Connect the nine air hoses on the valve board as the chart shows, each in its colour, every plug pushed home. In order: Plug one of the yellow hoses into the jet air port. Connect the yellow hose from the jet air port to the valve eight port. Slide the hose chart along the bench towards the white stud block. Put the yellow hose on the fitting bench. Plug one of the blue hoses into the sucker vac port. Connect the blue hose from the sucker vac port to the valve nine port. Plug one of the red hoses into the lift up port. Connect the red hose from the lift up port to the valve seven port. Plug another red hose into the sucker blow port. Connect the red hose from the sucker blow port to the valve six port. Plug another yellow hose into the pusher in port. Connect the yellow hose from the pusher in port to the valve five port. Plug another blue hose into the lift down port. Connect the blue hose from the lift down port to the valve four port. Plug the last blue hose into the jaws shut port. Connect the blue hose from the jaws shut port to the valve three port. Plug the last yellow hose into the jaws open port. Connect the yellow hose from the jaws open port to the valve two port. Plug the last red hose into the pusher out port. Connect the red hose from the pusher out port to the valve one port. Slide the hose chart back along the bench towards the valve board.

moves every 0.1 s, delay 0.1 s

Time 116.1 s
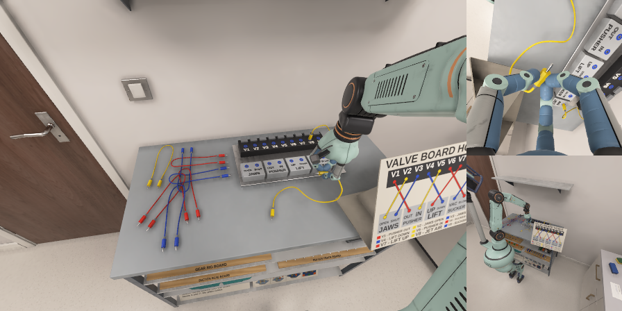C547 R568619340500600504495496600006t500485646i505508643m494507643e554510263

R501550483498497500500
R492548482499497499500
R485547480499497499500
R478543480499497500500
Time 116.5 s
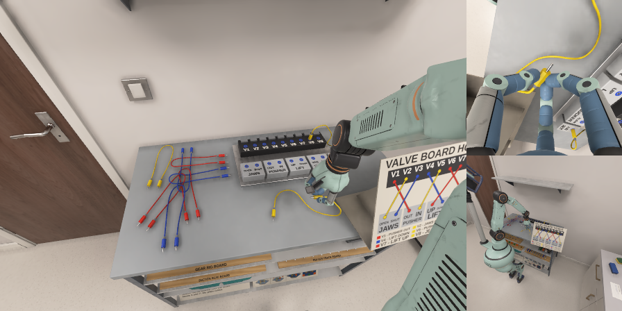C547 R567640333500600502490498600006t500485646i505508643m494507643e555514272

R473542482499497500500
R469539487499497500500
R469535493498497500500
R480521497
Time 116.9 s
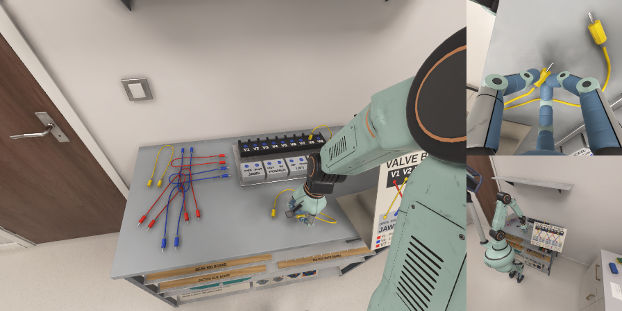C547 R555658326501600500486500599006t500485646i506508643m494507643e553518282

hold
hold
hold
hold
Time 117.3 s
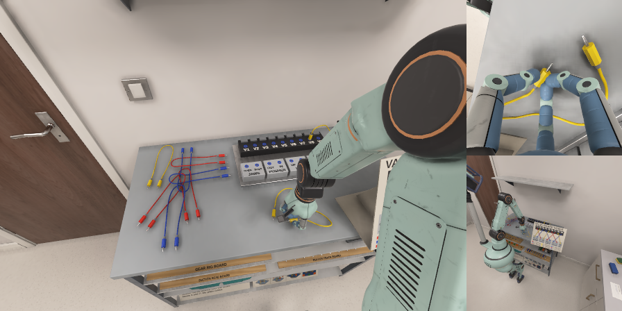C547 R552662325501600499485501599006t500485646i505508643m494507643e551521286

hold
hold
R500499500
hold
hold
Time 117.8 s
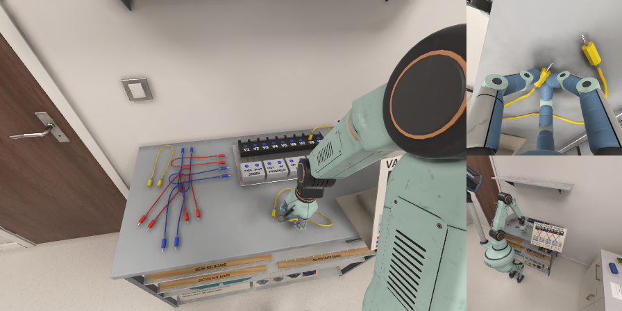C547 R552661325500600500485501599006t500485646i505508643m494507643e551521286

hold
Rt500512494i491491494m509491494
Rt500505497i500496498m500496498
Rt500496500i510502503m491502503
Rt500493501i513504504m487504504
Rt500493501i513503504m488504504
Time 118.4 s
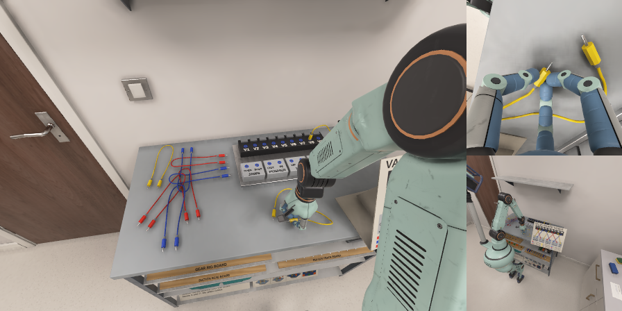C547 R552661325500600500485501599011t500483645i509508644m491508644e551521286

Ri509503502m491503502
Ri503501500m497501500
Rm499500500
hold
